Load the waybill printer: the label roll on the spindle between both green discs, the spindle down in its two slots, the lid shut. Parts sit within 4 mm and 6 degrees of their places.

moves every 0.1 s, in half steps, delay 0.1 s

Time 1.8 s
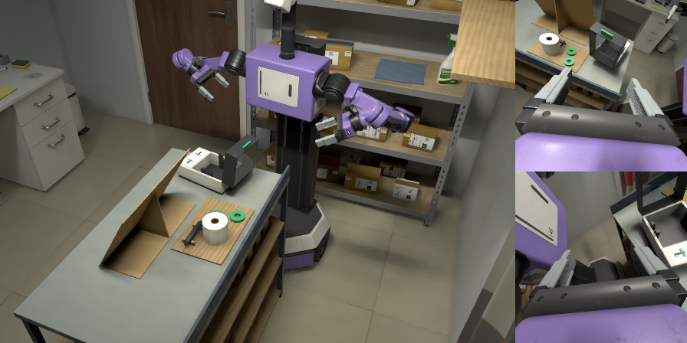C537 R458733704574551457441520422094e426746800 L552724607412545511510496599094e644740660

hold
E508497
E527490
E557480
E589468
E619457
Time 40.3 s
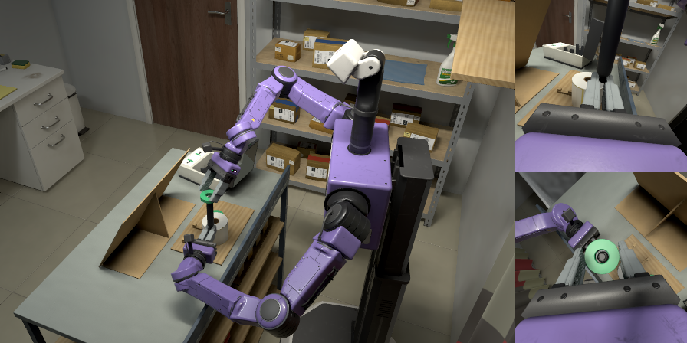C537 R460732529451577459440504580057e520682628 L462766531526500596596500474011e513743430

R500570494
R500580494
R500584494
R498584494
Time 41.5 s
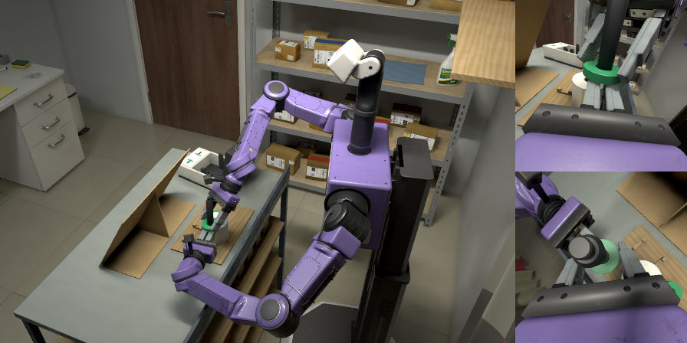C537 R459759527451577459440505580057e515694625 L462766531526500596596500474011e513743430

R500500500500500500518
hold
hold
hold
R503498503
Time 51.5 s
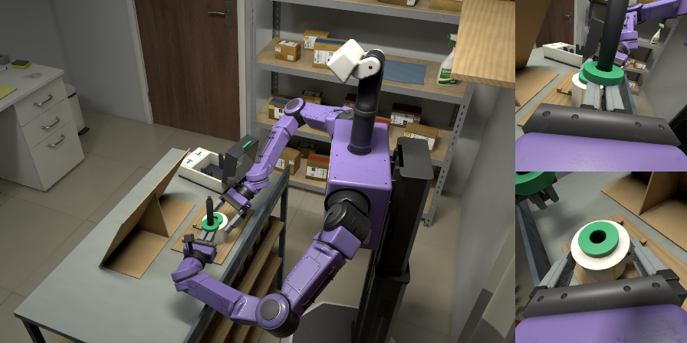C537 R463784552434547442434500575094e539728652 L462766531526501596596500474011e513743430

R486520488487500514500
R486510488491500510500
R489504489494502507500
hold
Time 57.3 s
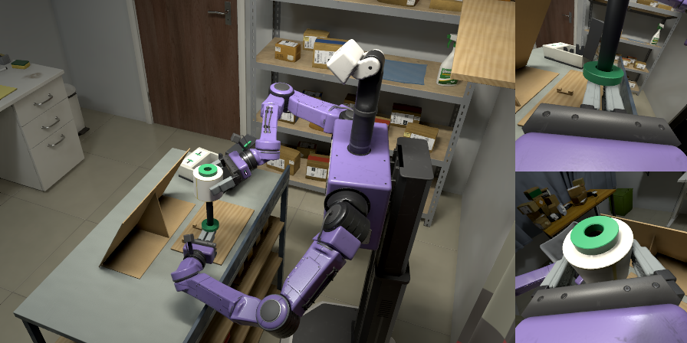C537 R460719530414529459459506591090e520701636 L462766531526500596596500474011e513744430

R501536497
R500544496
R500556496
R500564496
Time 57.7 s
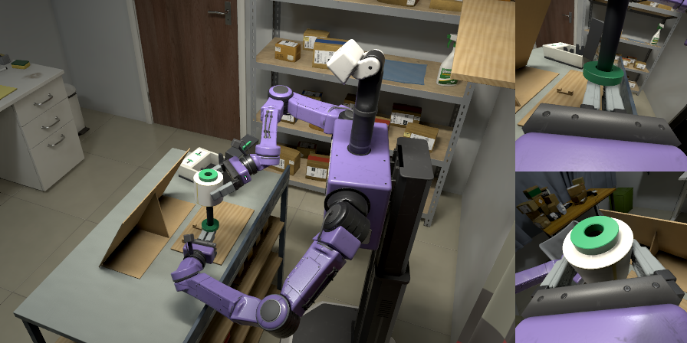C537 R460724530414529459459507591090e520705636 L462766531526500596596500474011e513744430

R500572496
R500574494
R501570493
R502560495
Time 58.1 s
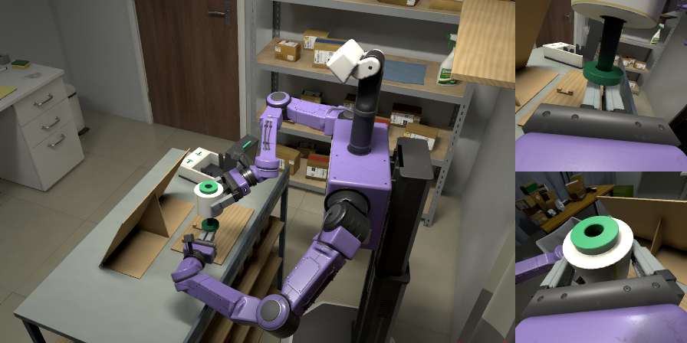C537 R459736529414529458459507591090e519711635 L462766531526500596596500474011e513744430

R503546497
R501536497
R501524497
R501516497500500500500
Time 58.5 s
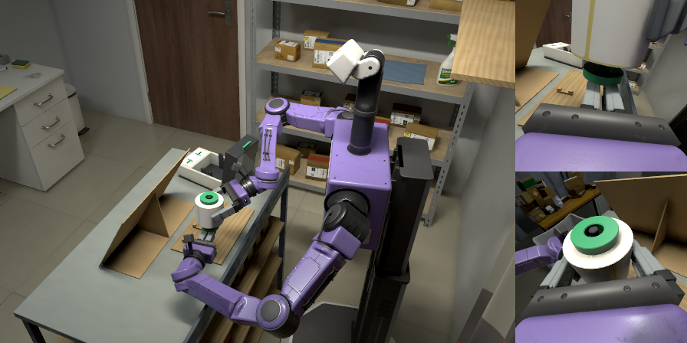C537 R459745528414529459459507591090e518716633 L462766531526500596596500474011e513744430

R502508499
hold
hold
hold
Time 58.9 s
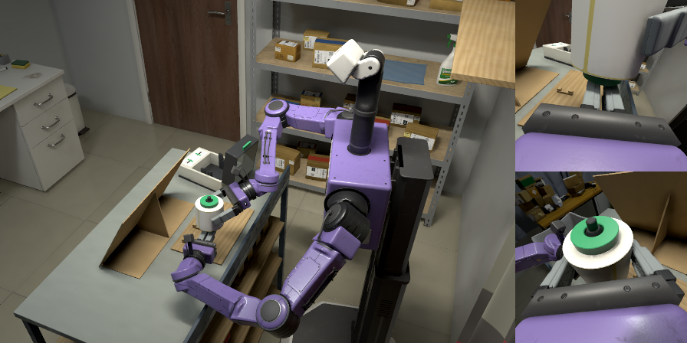C537 R459748528414529459459507591090e518718633 L462766531526500596596500474011e513744430

R502496499496500495500 L504498498498500496500
R502496499492500490500 L507498497493500490500
R502494499483498481500 L513496490485498480500
R501494502478498474500 L519494488478498473500
R501492502474496470500 L522490484473496468500
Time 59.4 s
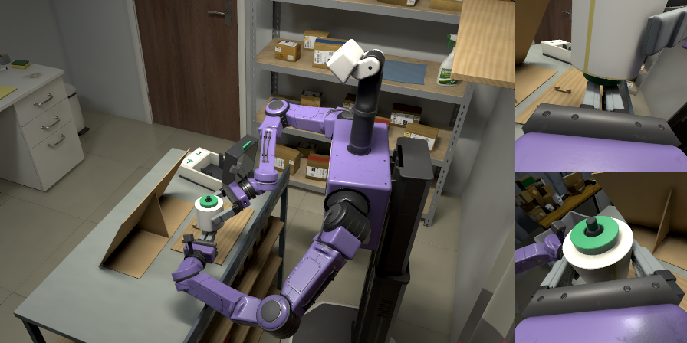C537 R459748528416532457459513590090e519718634 L462766530526502596596494474011e513743429

R501494502473496468500 L522490484473496466500
R503494501473496466500 L522488484473496466500
R501494502473496466500 L522486484473498466500
R502494499473496466500 L520484485473498466500
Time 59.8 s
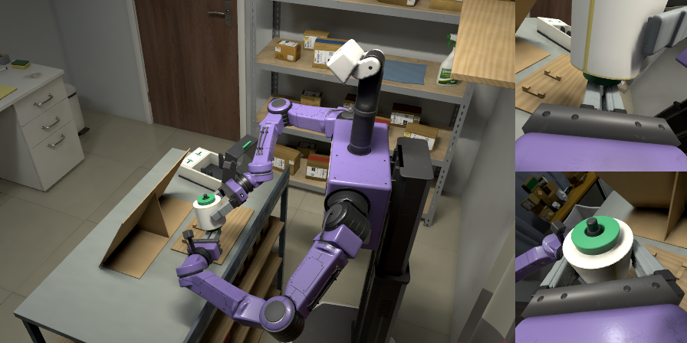C537 R459747528424541450461534586090e521718637 L466764527525513596594472479011e515737423

R501494502473496466500 L522484484473496466500
R502494499471496467500 L520482485473496466500
R501492502471498467500 L521480487473496466500
R502494499473498466500 L519478488473498466500
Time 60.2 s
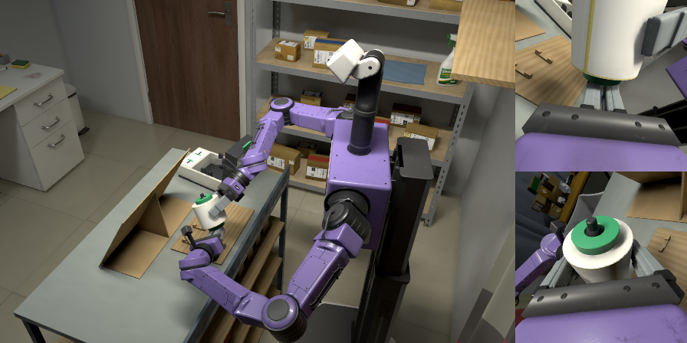C537 R459747528434547441469554578090e523718640 L469762525527523594586451487011e516731419

R502492499473496466500 L519478488473498466500
R502494499473496466500 L517476489473498466500
R503494501471496467500 L515476489473496466500
R501494502473498466500 L514474492473496466500
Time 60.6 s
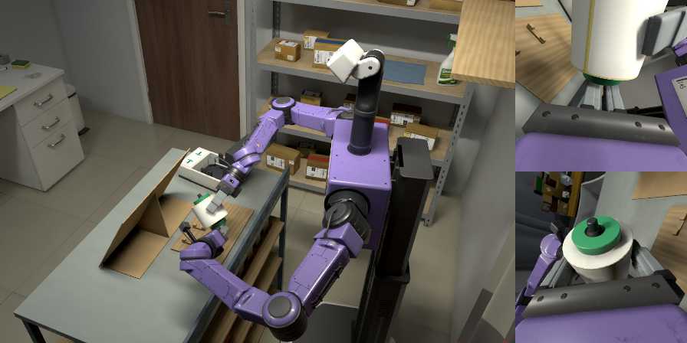C537 R459746528445549432480571567090e525719641 L472758523531532590574433498011e516726417

R503492501473496466500 L514472492473496466500
R502492499473496466500 L515472494473496466500
R502494499471496467500 L512470493473498466500
R502494499471498467500 L511470495474498465500
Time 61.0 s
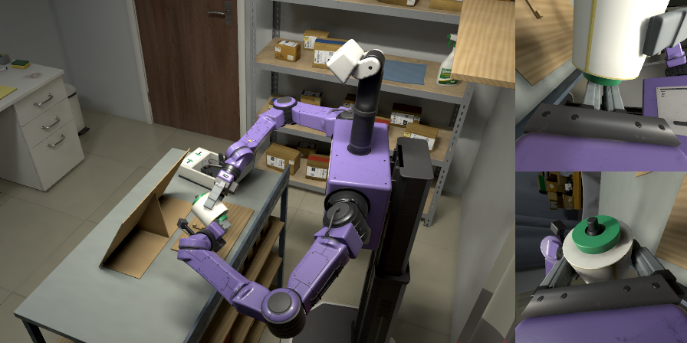C537 R460745528457547423495584554090e526719643 L474754521536540585559420512011e515722417

R501492502471498467500 L509470496473498466500
R503492501473496466500 L508470499473496466500
R503492501473496468500 L508472499473496468500
R502494499478496473500 L506476500480498474500
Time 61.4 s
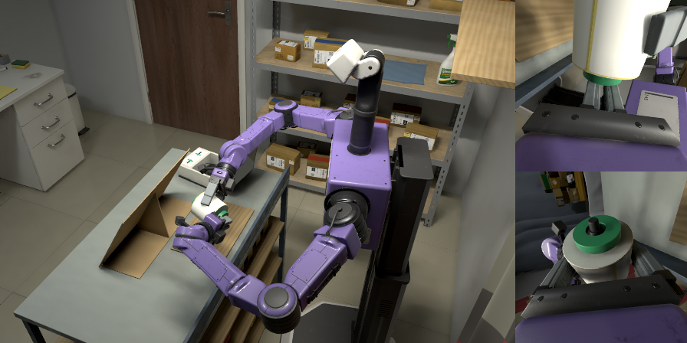C537 R460745528467541415512591540090e527724643 L476749520543545578541413527011e512720419

R502494499483498481500 L504484498486498482517
L502490499
hold
R502498499 L503498501499500498500
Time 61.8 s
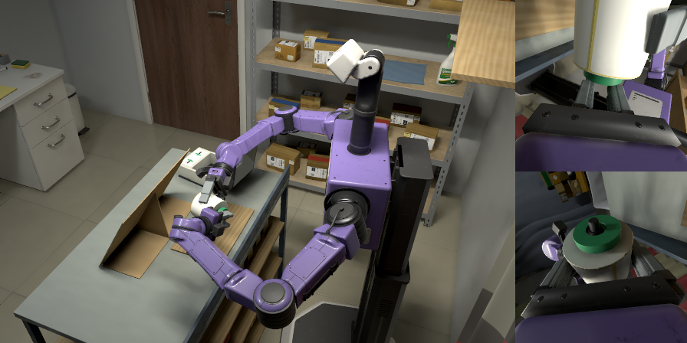C537 R460744528473536411523592530090e528728642 L476746520548547574530412536028e510718420

R502498499
L499500503
hold
L497500503
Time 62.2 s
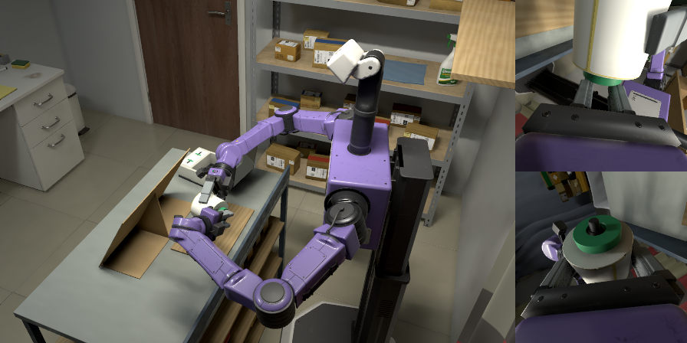C537 R460744527473536411523592530090e528728642 L477746520548547574529412537028e510718420

L497500503
hold
hold
hold
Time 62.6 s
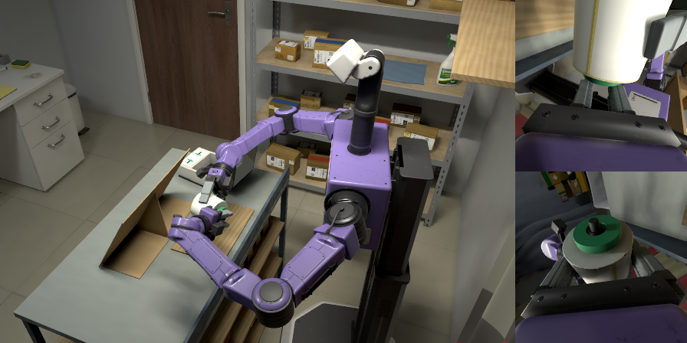C537 R460744527473536411523592530090e528728642 L476746521548547574529412537028e509718421

hold
L506498498
L510498493
L518496486
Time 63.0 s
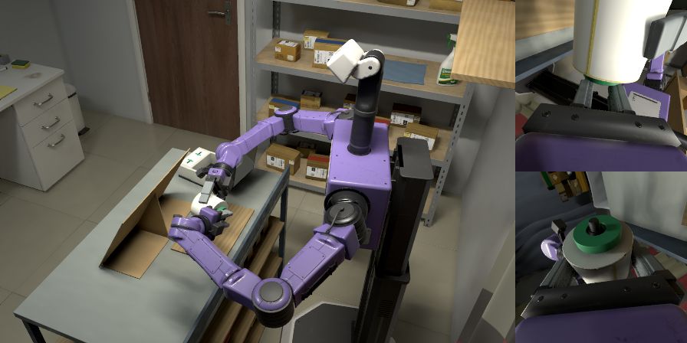C537 R460744527473536411523592530090e528728642 L476746521548547574529412537028e509718421

R503496501499500498500 L526492478
R502494504 L532476469
R501490508501504497500 L536456463
R500484515503506497500 L539432458
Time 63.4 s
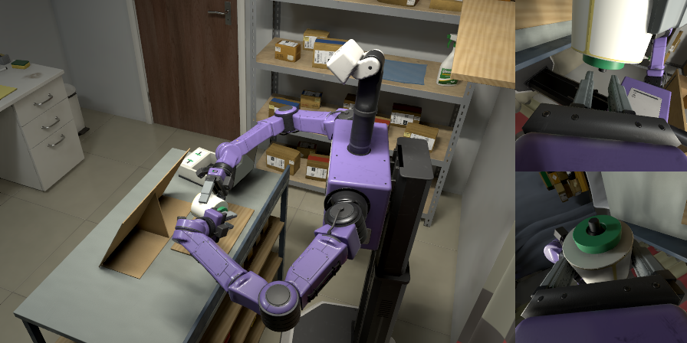C537 R460744528474536411524592530090e528728642 L480744517548547574529412537028e513717418

R499478524505510496500 L541414454
R497470534508514492500 L543402452
R496462543509518490500 L543396452
R496452552512520486500 L542394450
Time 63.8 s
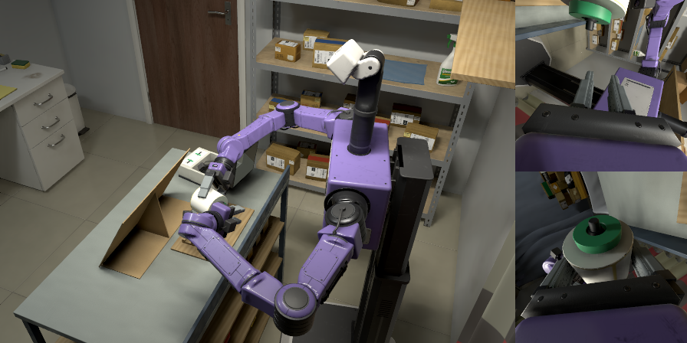C537 R459741532469540414529590532090e529724644 L487729509547547575529412537028e521712412

R495446561513524484500 L540396451
R495442570515528483500e524440531 L539400453
R494440574515530483500e524442527 L537410458
R494446578514530481500e525450524 L530430468
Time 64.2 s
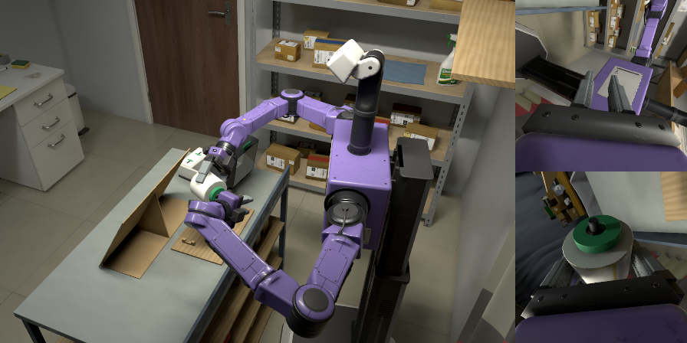C537 R458732542462550422542584533090e532714649 L493712501547547575529412537028e528707407

R494452583514530481500 L521450478
R493464587513530479500 L510472487
R494474589513530479500 L504488494
R496486593512530477500
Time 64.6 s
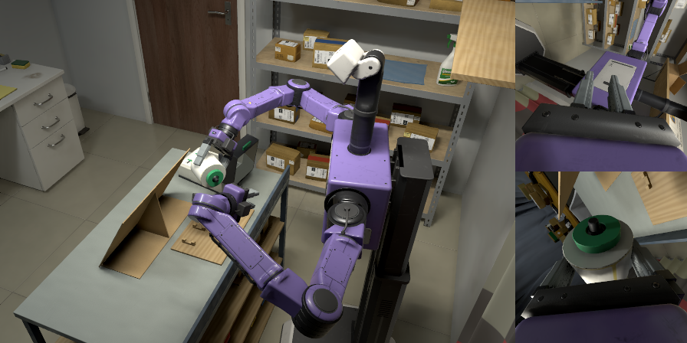C537 R457725556455561434557576531090e537706654 L496704497548547574529412537028e532705406

R495496596510530476500
R496506599510532476500
R497512601507532475500
R498518603507532475500
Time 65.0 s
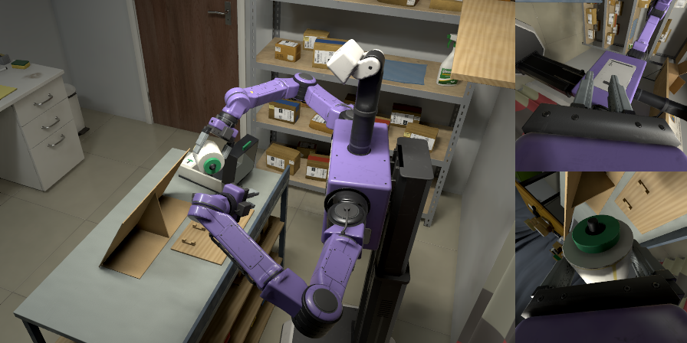C537 R456725572454571447572565524090e542701657 L496704497548547574529412537028e532705406

R498520603507530475500
R498520603505530476500
R497520601504530474500
R499524600503532475500
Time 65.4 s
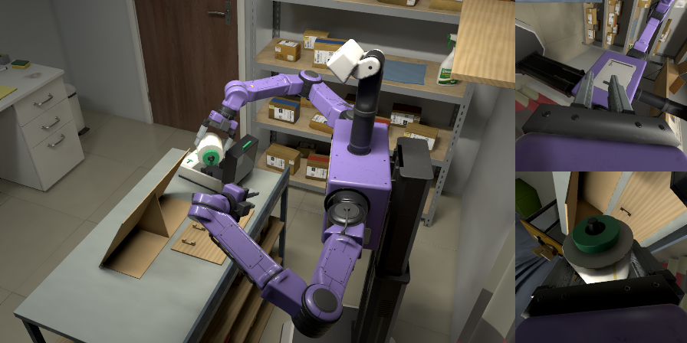C537 R456728589456579458584553512090e547700660 L496704497548547574529412537028e532705406

R499528596503530475500
R499534591501530476500
R500540587500530474500
R501546580498530475500
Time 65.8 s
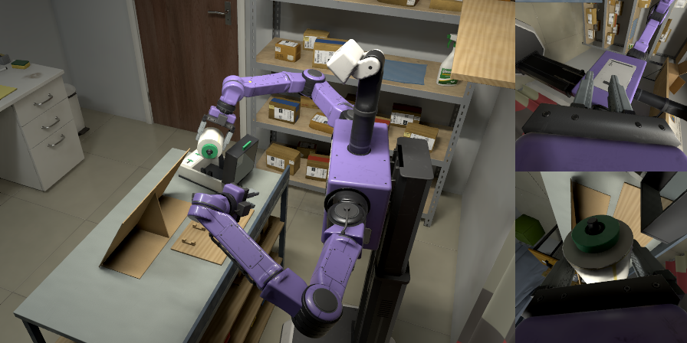C537 R455734605461586466592540496090e551699661 L496704497548547574529412537028e532705406

R501552575498530475500
R503560568496530476500
R503566564494530476500
R502572560493530477500
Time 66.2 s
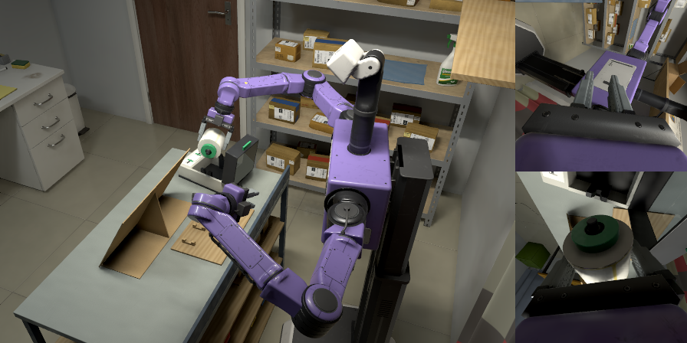C537 R455743618469590471594526479090e552701662 L496704497548547574529412537028e532705406

R503574559493530477500
R503572558493530477500
R503568553493528479500e490524498
R502560547492526482500
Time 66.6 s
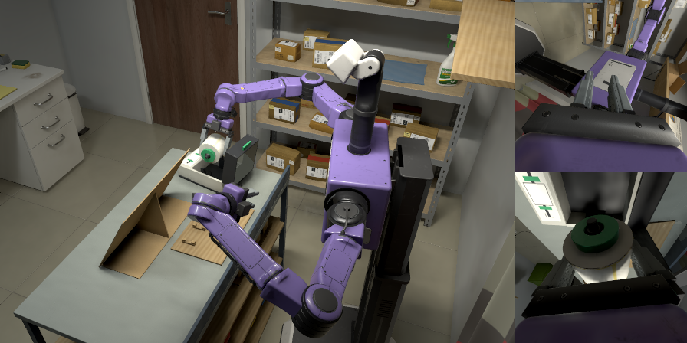C537 R456756628477593471592511462090e551703662 L496704497548547574529412537028e532705406

R502552540493522483500
R501542534495518487500
R503532527496514491500
R501522519497510493500
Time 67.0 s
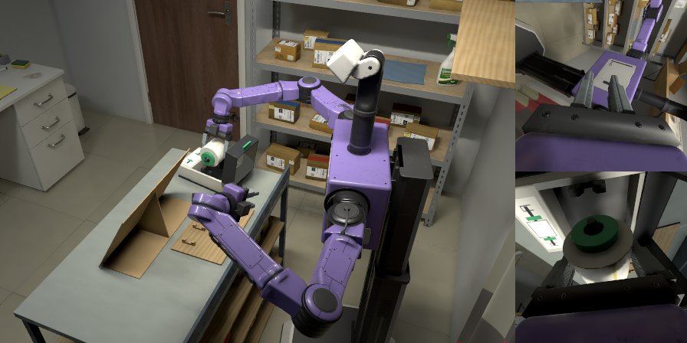C537 R456766635482594470587501450090e549707661 L496704497548547574529412537028e532705406

R501512513498508496500
R502506506
hold
hold
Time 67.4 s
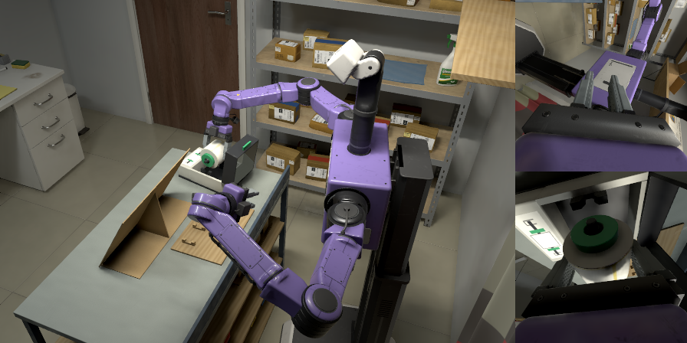C537 R456769637483594470585498447090e548708661 L496704497548547574529412537028e532705406

hold
hold
R500494500
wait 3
R502500499 L504498498
R500506500
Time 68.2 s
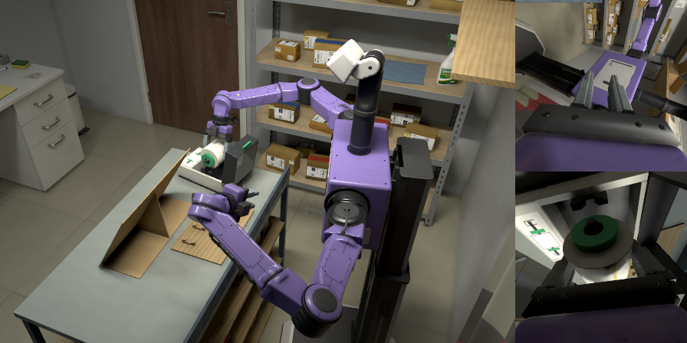C537 R456768637483594470585498447090e549708661 L496704497548547574529412537028e532705406

R501516502
R501524502
R501532502
R501536502
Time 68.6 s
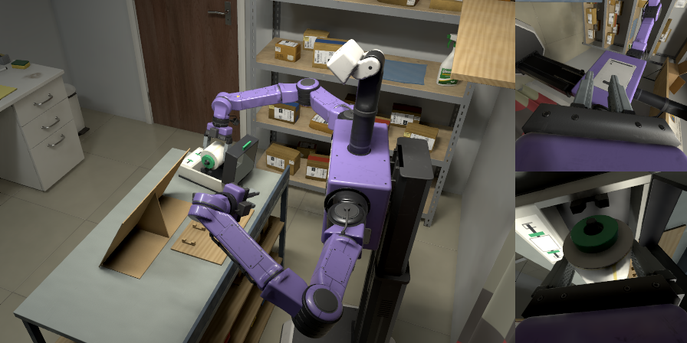C537 R456771638483594470585498447090e548709661 L497704497548547574529412537028e532705406

R501536502
R500532500
R500528500
R502526499
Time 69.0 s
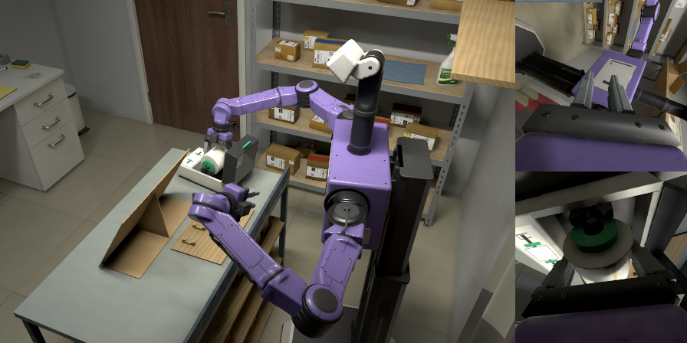C537 R456778638483594470585498447090e548711660 L497704497548547574529412537028e532705406

R502524499
R502522499
R502520499
R503516501
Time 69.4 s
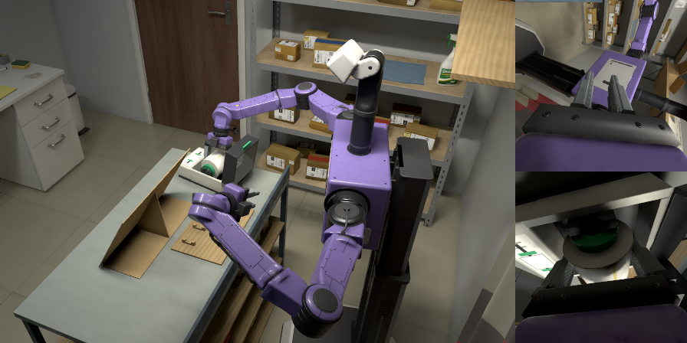C537 R456783638483594470585498447090e547713660 L497704497548547574529412537028e532705406

R503510501
R500506500
R500502500
hold
